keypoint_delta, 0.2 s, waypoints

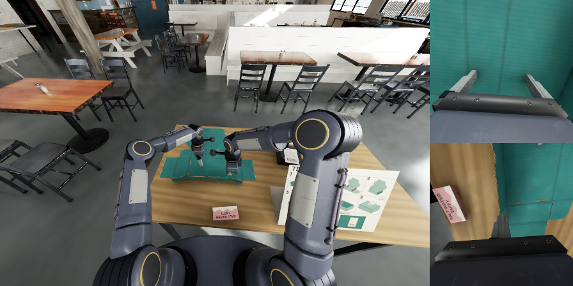R 76 628 399, 0 100 0, 4 0 100, 0. L -84 727 578, 10 99 0, 0 0 -100, 110. Base. Head 0 46. Camera 743, 0 72 70, 100 0 0

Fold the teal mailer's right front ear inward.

R519533470500499495500499504 L500513498499499495501499504 B500500500 E500500
